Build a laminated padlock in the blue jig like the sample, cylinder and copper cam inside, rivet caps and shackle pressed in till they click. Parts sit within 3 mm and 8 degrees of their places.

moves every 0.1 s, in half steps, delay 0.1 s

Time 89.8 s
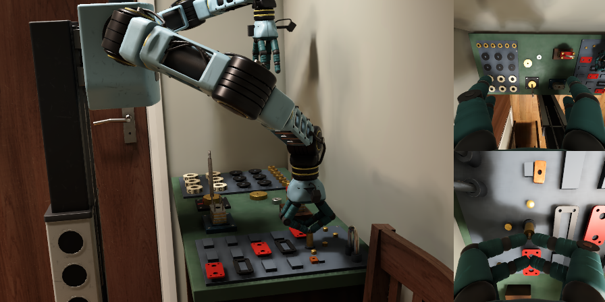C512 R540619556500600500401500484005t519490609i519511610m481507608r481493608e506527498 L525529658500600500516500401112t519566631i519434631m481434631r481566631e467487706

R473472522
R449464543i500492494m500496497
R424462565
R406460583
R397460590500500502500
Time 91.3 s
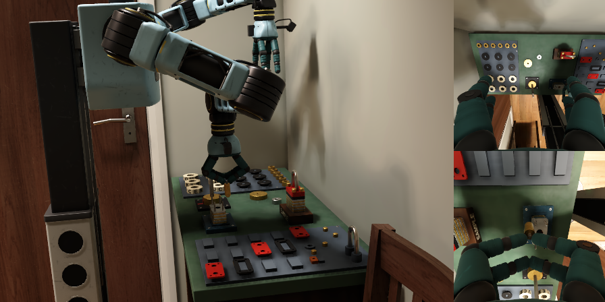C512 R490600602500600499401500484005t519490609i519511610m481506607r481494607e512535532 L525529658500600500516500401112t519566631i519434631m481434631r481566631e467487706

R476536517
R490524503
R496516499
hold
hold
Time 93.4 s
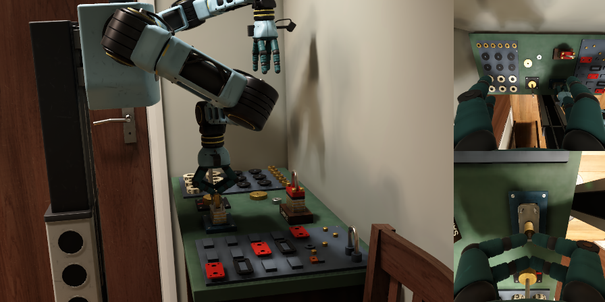C512 R486609606500600500401500484005t519490609i519511610m481506607r481494607e510539535 L525529658500600500516500401112t519566631i519434631m481434631r481566631e467487706

R498514498
R498514498
R498514498
R500514498
R500514498
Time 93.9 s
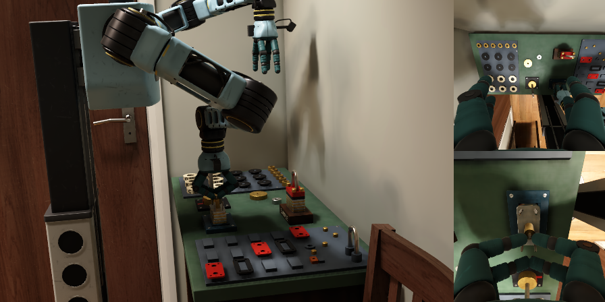C512 R486612606500600500401500484005t519490609i519511610m481506607r481494607e509540535 L525529658500600500516500401112t519566631i519434631m481434631r481566631e467487706

R498514498
R498514498
R498514498
R498514498
R498514498
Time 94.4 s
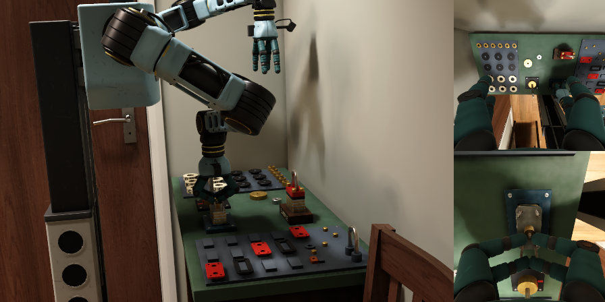C512 R486615606500600500401500484005t519490609i519511610m481506607r481494607e508541536 L525529658500600500516500401112t519566631i519434631m481434631r481566631e467487706

R498512498
R497510496i500491493
R497508496
hold
hold
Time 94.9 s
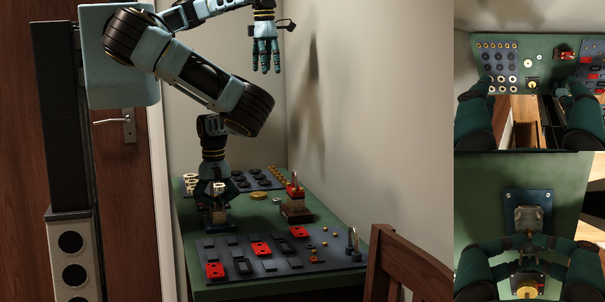C512 R486617606500600500401500484005t519490609i519511610m481506607r481494607e508542536 L525530658500600500516500401112t519566631i519434631m481434631r481566631e467487706

R498500498
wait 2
Rt500503499i500496497m500498499r500502499
R500502498t500499500i500499500m500501500r500501500
Rt500498500i500502500m500502500r500498500
R500498498t500495500i500505500m500504500r500495500
R500484498t500495500i500506500m500504499
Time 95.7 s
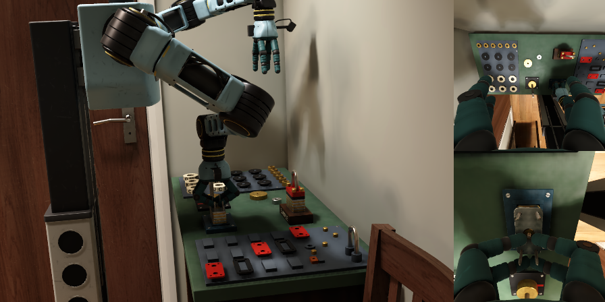C512 R486617606500600500401500484005t519489609i519510609m481508608r481493608e508542536 L525529658500600500516500401112t519566631i519434631m481434631r481566631e467487706

R500466498m500504500r500496500
R499432496i500502500m500504500r500496500
R503406492500498500500m500504501r500496501
R518400469500492500500m500503501
R538416440500486500500t500501500m500502501
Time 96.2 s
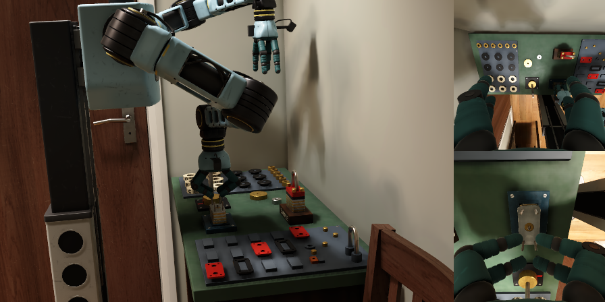C512 R486606606500600500401500484015t519484609i519516609m481513608r481487608e511537533 L525529658500600500516500401112t519566631i519434631m481434631r481566631e467487706

R559456413500480500500m500501501
R573494397500478500500
R580522388498476500500
R580534386498474500500
R582538386498474498500
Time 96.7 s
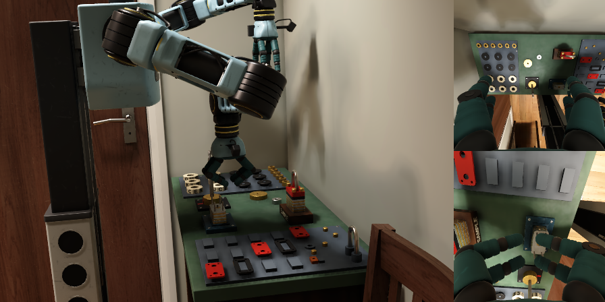C512 R498600590500600501404500472014t519485609i519516609m481515609r481486609e512530516 L525529658500600500516500401112t519566631i519434631m481434631r481566631e467487706

R580540386500474498500
R582540386500474498500
R581540384500474500500
R582538386500474500500
R580538386500474498500e471474447
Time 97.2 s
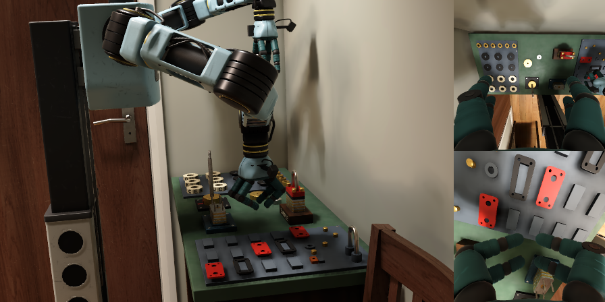C512 R516609565499600501412500453014t519485609i519516609m481515609r481486609e505523494 L525529658500600500516500401112t519566631i519434631m481434631r481566631e467487706

R580538386498474498500
R580538388498476498500
R573538397500478498500
R563536413500480498500
R544534438500486498500
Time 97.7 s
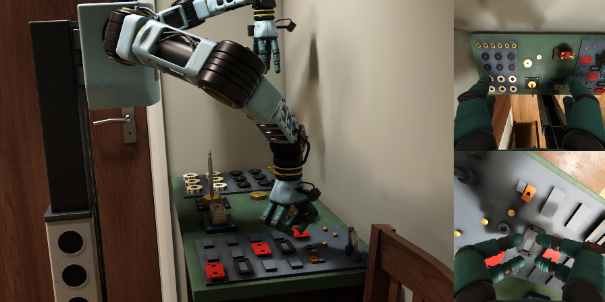C512 R531617544499600500420499439014t519485609i519516609m481515609r481486609e501520487 L525529658500600500516500401112t519566631i519434631m481434631r481566631e467487706

R527528460500490498500
R512518480
R503508492
hold
hold
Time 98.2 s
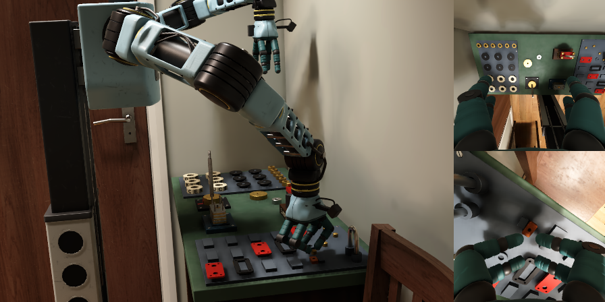C512 R537622535500600500425500434014t519485609i519516609m481515609r481486609e499521486 L525529658500600500516500401112t519566631i519434631m481434631r481566631e467487706

hold
hold
hold
R498498502
R499498504
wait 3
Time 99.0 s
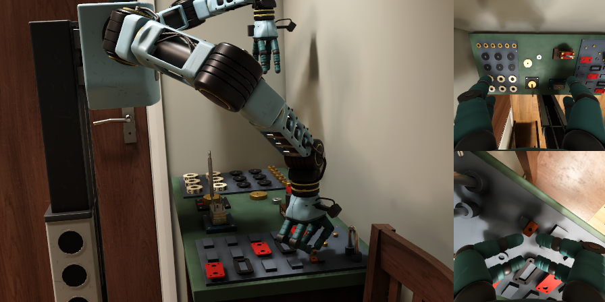C512 R537622536500600500425500434014t519485609i519516609m481515609r481486609e500521487 L525529658500600500516500401112t519566631i519434631m481434631r481566631e467487706

R498510500
R498518500
R498524500
R500522500
R498516500
hold
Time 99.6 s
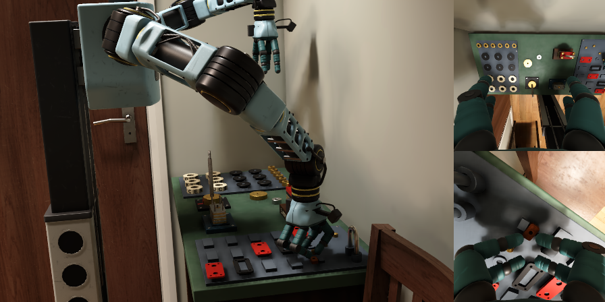C512 R537626536500600500425500434014t519485609i519516609m481515609r481486609e500523488 L525529658500600500516500401112t519566631i519434631m481434631r481566631e467487706

hold
Ri500500501
hold
hold
R498500498t500498499i500503502m500502500r500498500
hold
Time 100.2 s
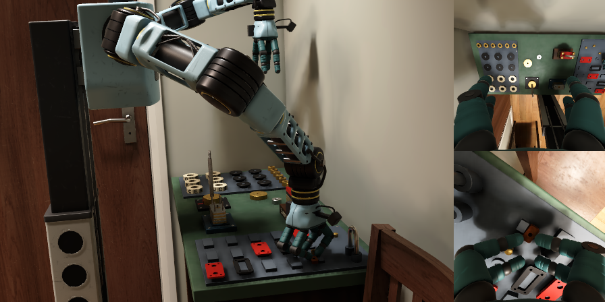C512 R537626536500600500425500434013t519485609i519514608m481515609r481486609e500523488 L525529658500600500516500401112t519566631i519434631m481434631r481566631e467487706

Rt500499500
Ri500504502
Ri500503502
R498500498i500501500
Ri500499500
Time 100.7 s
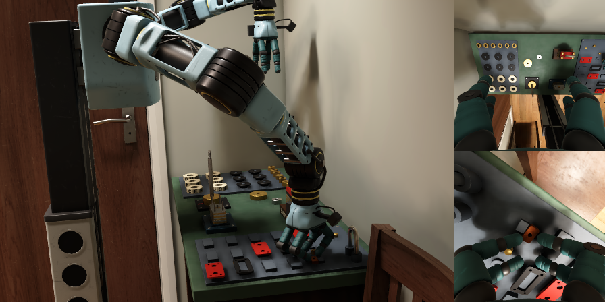C512 R537626535500600500425500434017t519484609i519517609m481516608r481484609e500523488 L525529658500600500516500401112t519566631i519434631m481434631r481566631e467487706

Ri500499499m500501501
hold
hold
R498500498
Rm500501502
hold
Rm500502502
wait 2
Rt500505500i500495500m500496501r500505500
hold
Rt500505500i500495500m500495500
Rt500500499m500495500r500505500
Ri500501500m500495500r500505501
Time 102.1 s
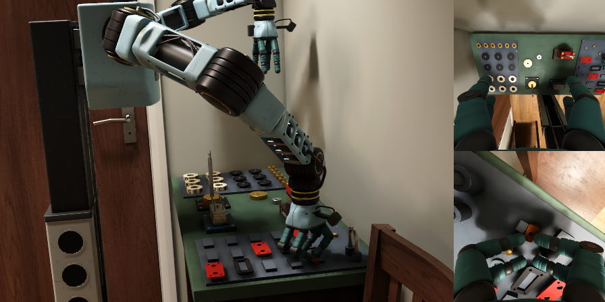C512 R537626536500600500425500434010t519487610i519513610m481511609r481489609e500523488 L525529658500600500516500401112t519566631i519434631m481434631r481566631e467487706

Rm500495500
Rm500495500r500505500
Rt500501500i500498499m500499499r500501499
Rt500503499i500495497m500498497r500502497
Rt500504498i500492496m500496496r500504496
Rt500504497i500493496m500495496r500505496
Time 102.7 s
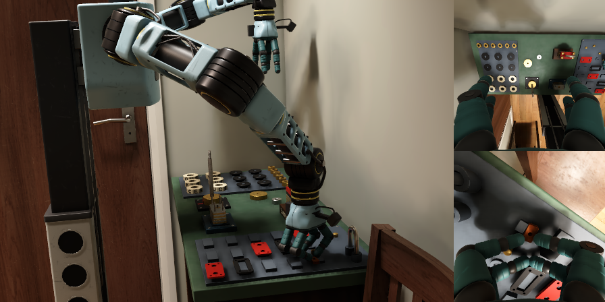C512 R537626535500600500425500434010t519487609i519513609m481507608r481493608e500523488 L525529658500600500516500401112t519566631i519434631m481434631r481566631e467487706

hold
Rt500504497i500493496
Rt500504498
hold
hold
R498500498
